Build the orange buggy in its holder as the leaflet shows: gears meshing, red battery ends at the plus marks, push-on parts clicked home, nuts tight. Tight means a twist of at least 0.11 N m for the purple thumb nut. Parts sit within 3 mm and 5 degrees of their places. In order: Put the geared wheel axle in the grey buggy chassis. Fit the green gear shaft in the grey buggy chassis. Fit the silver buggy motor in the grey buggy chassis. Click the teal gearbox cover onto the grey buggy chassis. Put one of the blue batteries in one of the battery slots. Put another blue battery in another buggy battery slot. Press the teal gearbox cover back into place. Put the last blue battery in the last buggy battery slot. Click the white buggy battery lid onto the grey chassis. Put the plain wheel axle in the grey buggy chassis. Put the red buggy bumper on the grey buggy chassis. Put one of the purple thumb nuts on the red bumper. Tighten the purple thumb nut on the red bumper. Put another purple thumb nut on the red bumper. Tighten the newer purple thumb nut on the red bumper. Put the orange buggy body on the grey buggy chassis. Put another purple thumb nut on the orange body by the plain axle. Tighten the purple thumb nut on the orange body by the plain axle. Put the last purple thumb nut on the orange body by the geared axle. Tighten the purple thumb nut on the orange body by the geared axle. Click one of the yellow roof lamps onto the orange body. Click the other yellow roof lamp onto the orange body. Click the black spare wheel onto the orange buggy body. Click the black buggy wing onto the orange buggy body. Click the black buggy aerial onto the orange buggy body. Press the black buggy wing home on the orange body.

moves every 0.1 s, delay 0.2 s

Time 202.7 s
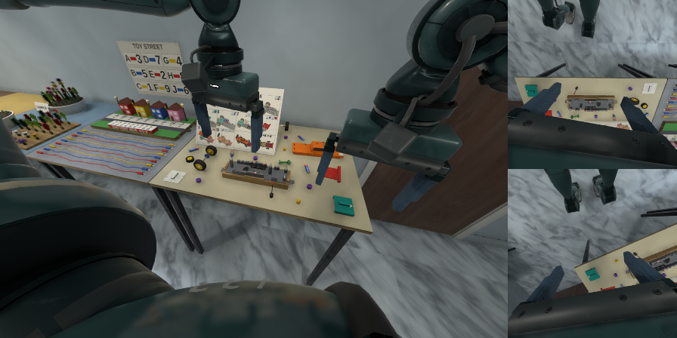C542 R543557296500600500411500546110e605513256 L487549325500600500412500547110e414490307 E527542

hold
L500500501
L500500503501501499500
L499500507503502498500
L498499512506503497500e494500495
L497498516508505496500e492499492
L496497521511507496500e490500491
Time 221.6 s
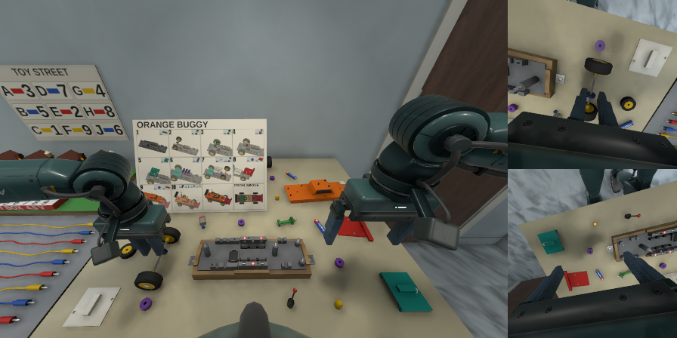C535 R549573294500600500400500501110e620530274 L442595302501600500400501499020e375525269 E500535

L499518501
L500519500
L500516500
L500511500e502499503
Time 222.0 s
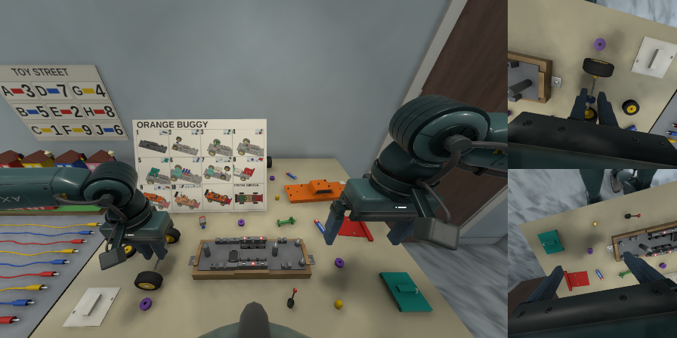C535 R549573294500600500400500501110e620530274 L442602302500600499400500500020e376527271 E500535

L500506500e502498502
hold
hold
hold
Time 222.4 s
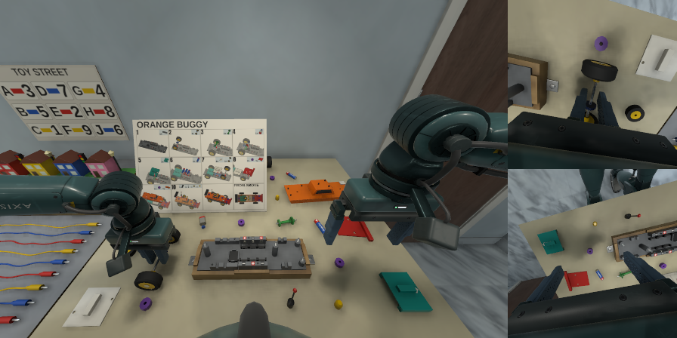C535 R549573295500600500400500501110e620530274 L442604302500600499400500500020e377527272 E500535

L500500500500500500480
hold
hold
hold
hold
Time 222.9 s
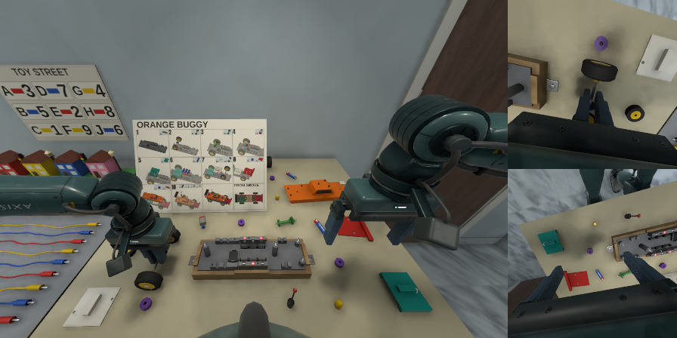C535 R549573294500600500400500501110e620530274 L442604302500600499400500500005e377527272 E500535

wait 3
L502493500
L506484500
L517474500
L529468500
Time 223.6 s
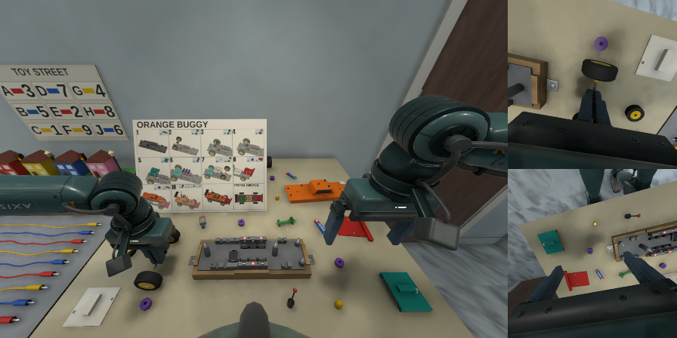C535 R549573294500600500400500501110e620530274 L443601302500600500400500500004e377526272 E500535

L538464500
L543464500e530470524
L546465500
L546471500501500499500
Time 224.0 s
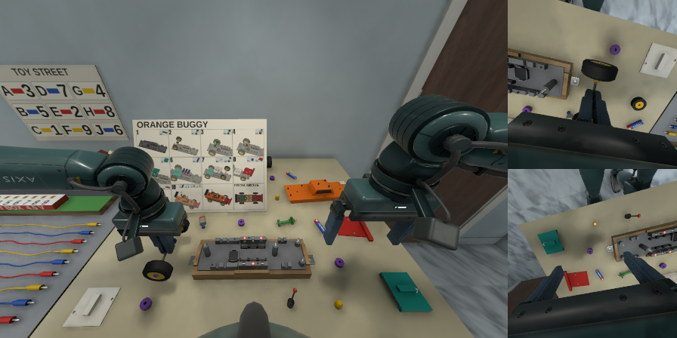C535 R549573294500600500400500501110e620530274 L457587302499600500400499500004e387516281 E500535

L543491500
L536513500
L523529500e527506520
L511535500e516509514
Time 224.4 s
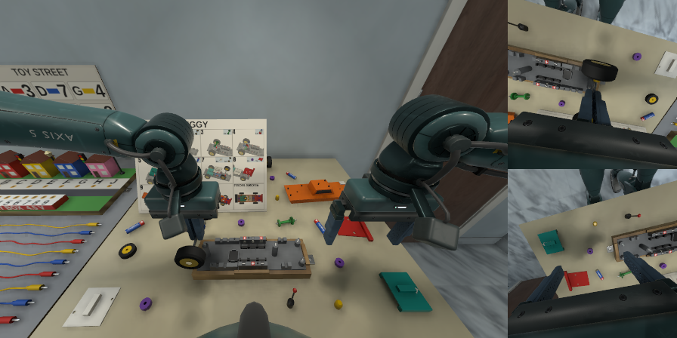C535 R549573294500600500400500501110e620530275 L475582302500600500400500500004e403510292 E500535

L503530500
L501521500
L500510500
hold
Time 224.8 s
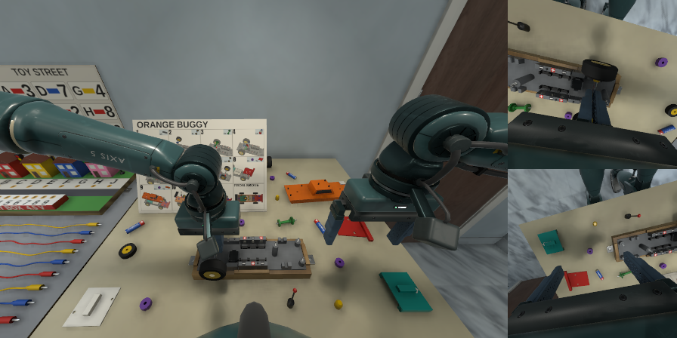C535 R549573294500600500400500500110e620530274 L479594302500600500400500500004e408514296 E500535

hold
L499504501
L499509502499499501500
L499511501
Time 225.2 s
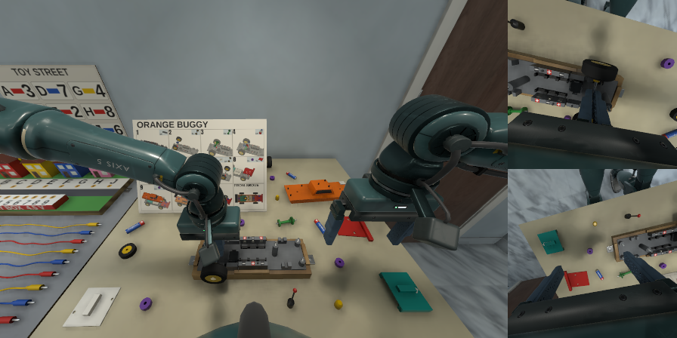C535 R549573295500600500400500501110e620530274 L478596302500600500400500500004e408515297 E500535

L500510500
L500508500
L500505500
L500502500
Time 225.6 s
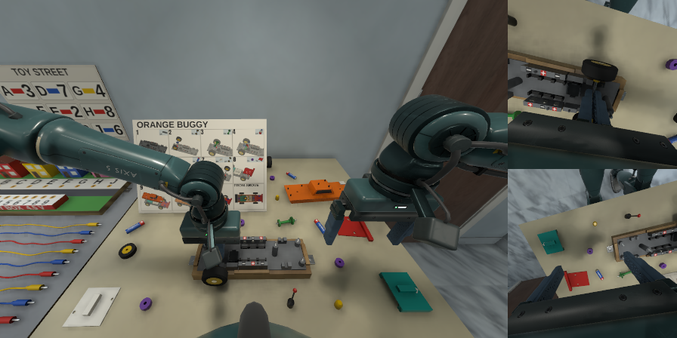C535 R549573294500600500400500501110e620530274 L478600302499600499400499499004e409517298 E500535

hold
L500501500
hold
L500501500500500500510
L500501500500500500508
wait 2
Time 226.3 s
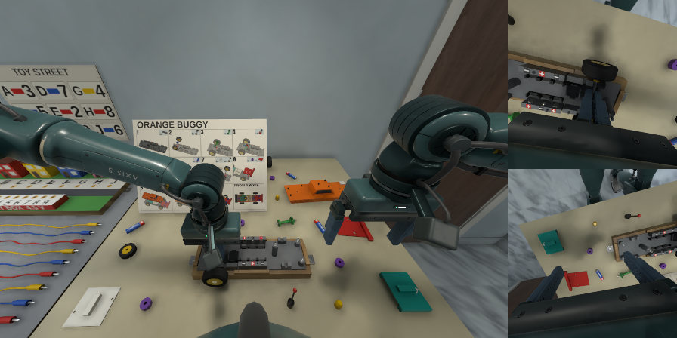C535 R549573294500600500400500501110e620530274 L478601302499600499400499499012e409517299 E500535

hold
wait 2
L500490500500499500500
L501480503500497500500
L508474515500485500500
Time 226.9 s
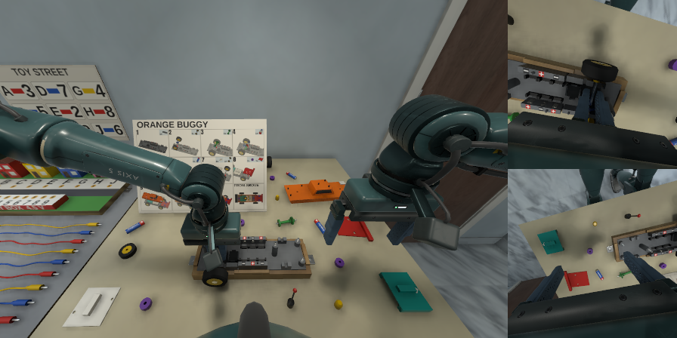C535 R549573294500600500400500501110e620530274 L478598302500600499400500498012e409517298 E500535

L517476528500472500500e517486502
L524486538500462501500
L528498542500456501511
L533505539501453500500
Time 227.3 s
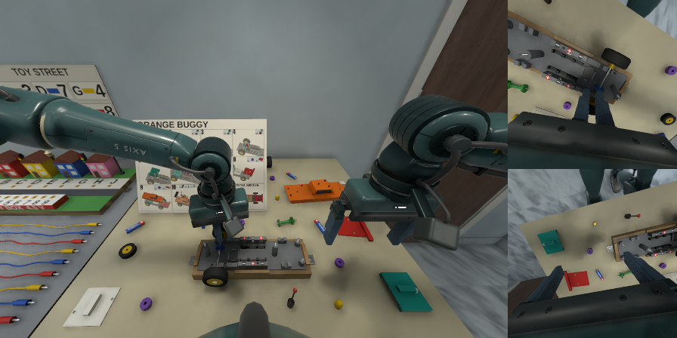C535 R549573295500600500400500501110e620530275 L485590313499600499407499463012e415512299 E500535

L537507534501452500500e544502512
L543507526501452500500e549501509
L548508519501452499500
L551509513502452500500
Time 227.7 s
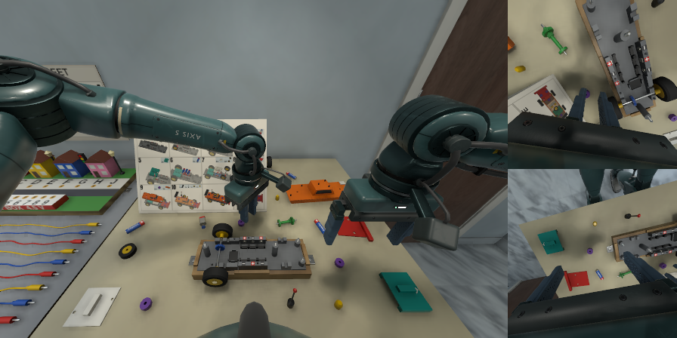C535 R549573294500600500400500501110e620530275 L500593327499600499453498412023e434513304 E500535

L550510509501455500500
L538511505501467499500
L522512503501481499500
L509508502501491500500
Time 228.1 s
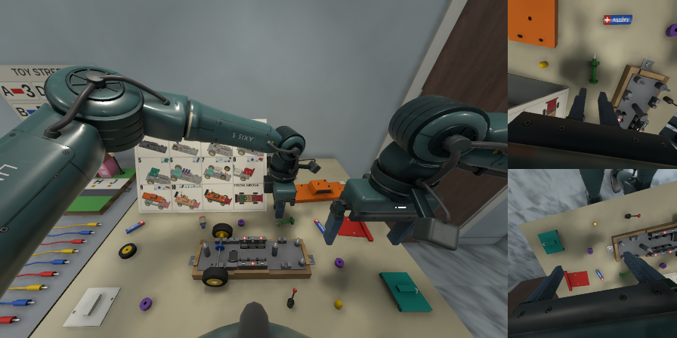C535 R549573294500600500400500501110e620530275 L520596331499600499513499401023e454517305 E500535

hold
hold
L500500500
L500501500
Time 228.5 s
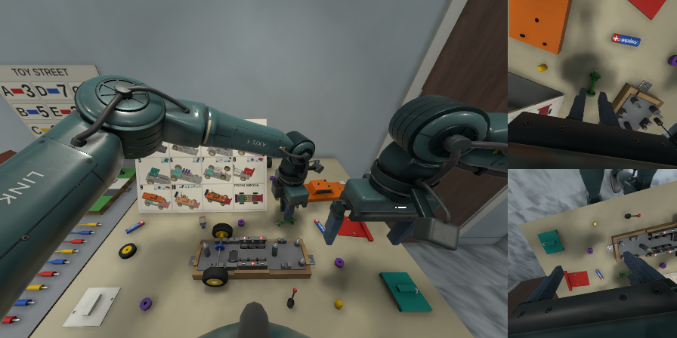C535 R549573295500600500400500501110e620530274 L522598332499600500521500402023e457518305 E500535

L501506500500501499500
L501512500
L500517500
L500518500
L500516500
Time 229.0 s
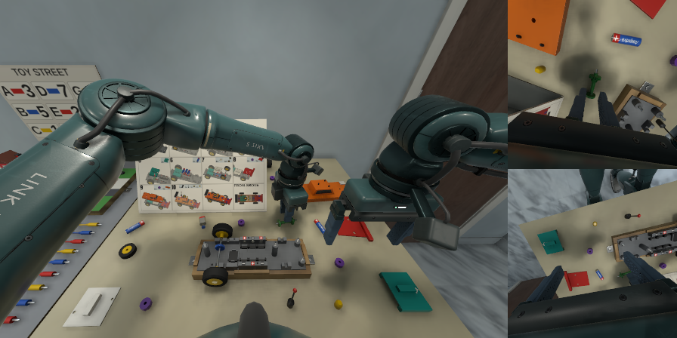C535 R549573294500600500400500501110e620530274 L523602332500600500521500402023e458521305 E500535

L500511500
hold
L500502500
hold
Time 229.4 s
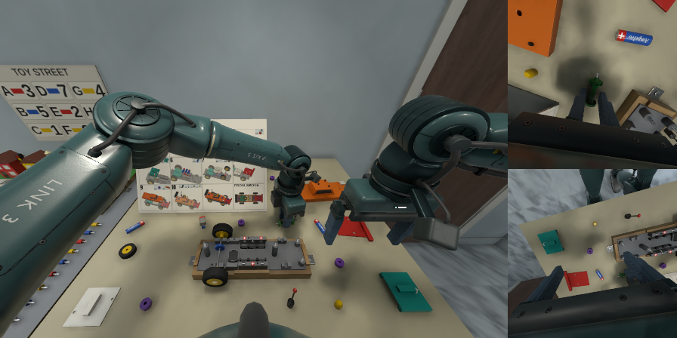C535 R549573294500600500400500501110e620530274 L522608332500600500521500402023e458524306 E500535

L500500500500500500477
hold
hold
hold
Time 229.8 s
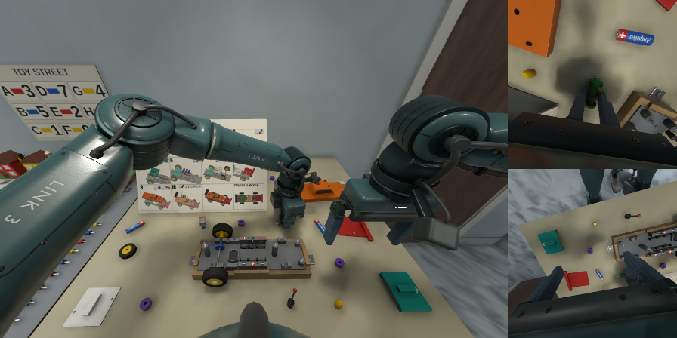C535 R549573294500600500400500501110e620530274 L523608332500600500521500402011e458524306 E500535

hold
hold
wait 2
L500492500
L498483499500499500500e497487497
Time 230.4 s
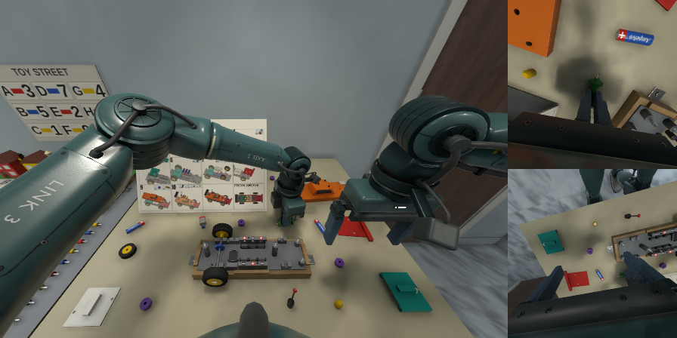C535 R549573294500600500400500501110e620530274 L522608332500600500521500402007e458524306 E500535

L492474494500492500500e491475494
L483469487500483501500e484468492
L472471480500473503500e477465490
L464478474500465504500e475464487
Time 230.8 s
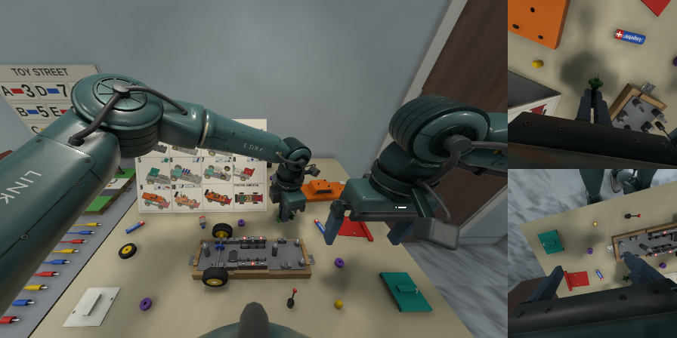C535 R549573294500600500400500500110e620530274 L519598329500600501533501405007e454514304 E500535

L460486471501461504500e475464483
L459491470501459504500e478466480
L458495470502459504500
L458497471502459504500
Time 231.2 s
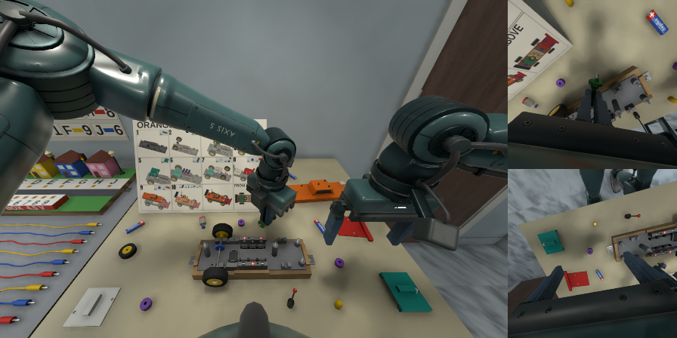C535 R549573294500600500400500501110e620530274 L501590316494600501582505443007e444499297 E500535

L460501471503461504500
L465506474503465504500
L476510482502476502500
L487512491501487501500
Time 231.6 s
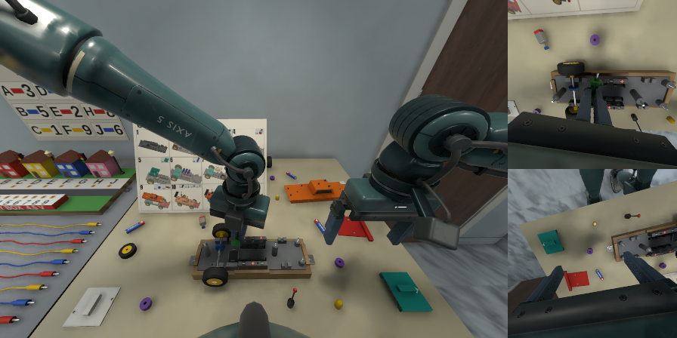C535 R549573295500600500400500501110e620530275 L485592304488599501599512493007e438487287 E500535

L495508498
hold
L500500500
hold
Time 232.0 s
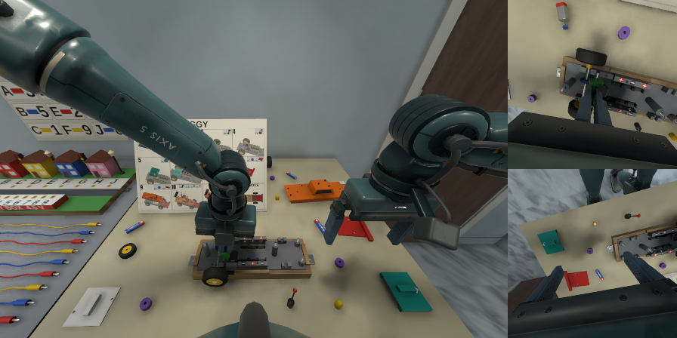C535 R549573294500600500400500501110e620530274 L483594303488599500599512500007e439487287 E500535

hold
L500503499
L500507498
L500508499
L500506500500499500500
L500503499
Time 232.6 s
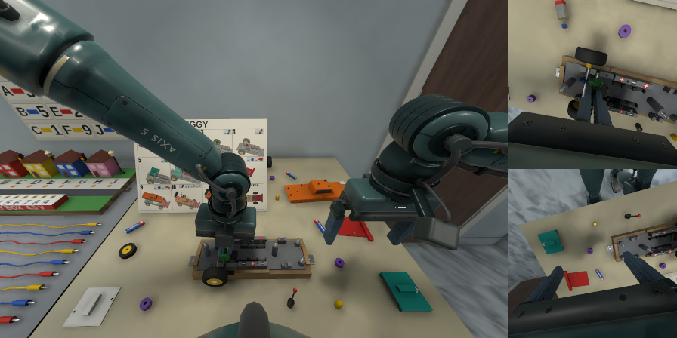C535 R549573294500600500400500501110e620530274 L482597302488599500599512500007e440487287 E500535

L500502498
L500503498
L500505499
L500507500
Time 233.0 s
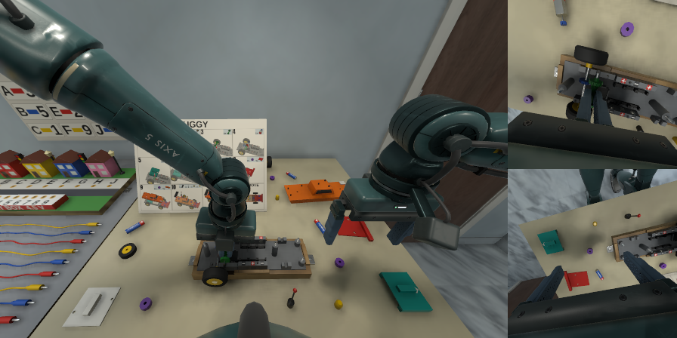C535 R549573294500600500400500500110e620530274 L483598302488599500599512500007e441488288 E500535

L500506500
L500504500
hold
hold
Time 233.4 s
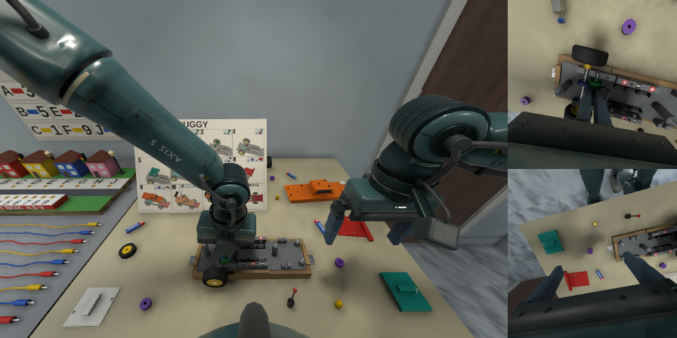C535 R549573295500600500400500501110e620530275 L483600302488599500599512501007e442488288 E500535

L500501500500500500510
L500501500500500500503
L500500500
hold
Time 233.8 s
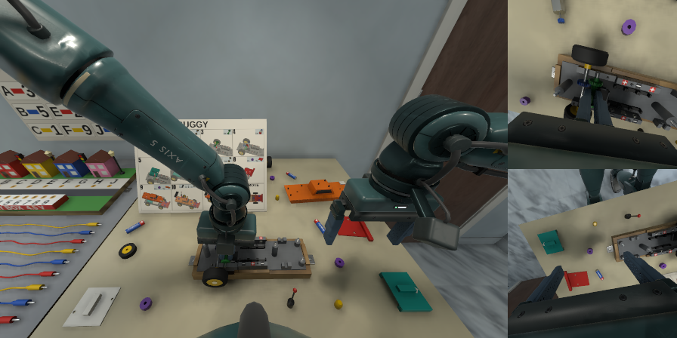C535 R549573294500600500400500501110e620530274 L483600302488599501599512501013e443488288 E500535

hold
hold
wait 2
L501490500500501500500
L501480501500505500500
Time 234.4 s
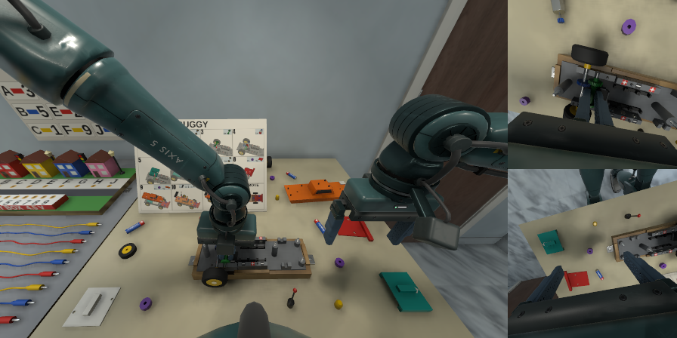C535 R549573295500600500400500501110e620530274 L483600302488599501599512501009e443488288 E500535

L495477508499521498500
L489481515497539496500
L485488518496549495500e454514505
L484494519498551496520
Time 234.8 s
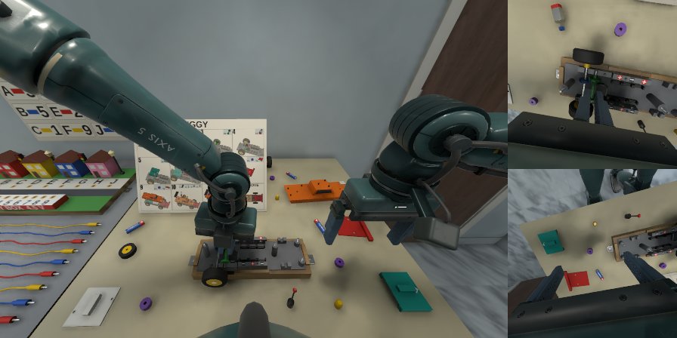C535 R549573295500600500400500501110e620530274 L481591305491600502595509471009e431488287 E500535

L484498519500552496500
L483501519500552496500
L483502519501552496500
L483503519503552496500e469523498
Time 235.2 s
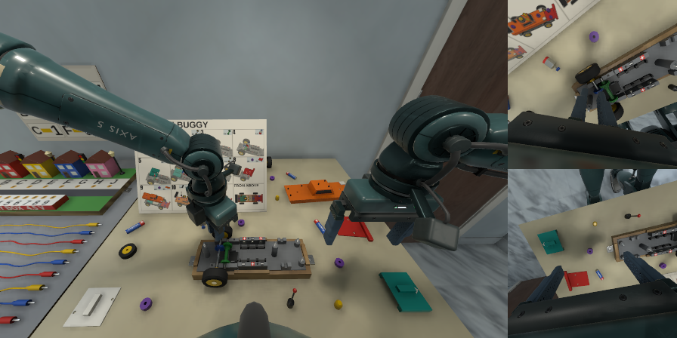C535 R549573294500600500400500501110e620530274 L475590312499600503557503418027e413497289 E500535

L483504519504552497500e472521496
L483504519505552497500e474522496
L483505520506552497500e476523496
L483507520507552498500e477522495
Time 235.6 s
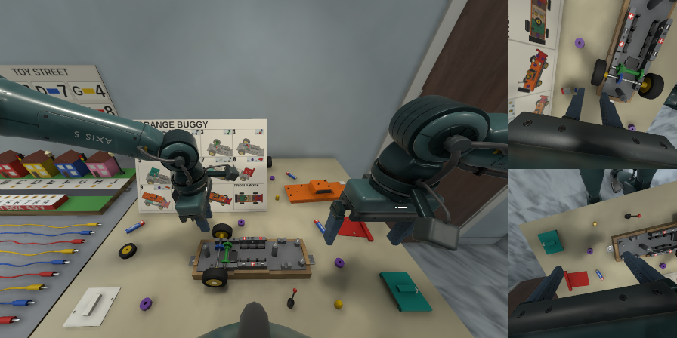C535 R549573294500600500400500501110e620530274 L468591320508600505484506401029e400507288 E500535

L483509519508552498500e480523495
L484511518509549498500e482522495
L488514514508537498500e489518498
L493515508505523499500
